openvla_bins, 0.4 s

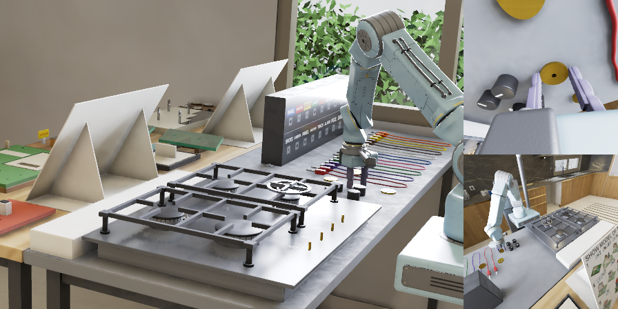R 338 83 2178, -4 97 24, 83 -10 55, 40. Base. Camera 585, 5 -97 -23

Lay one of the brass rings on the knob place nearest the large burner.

127 119 124 128 128 128 5 128 128 128
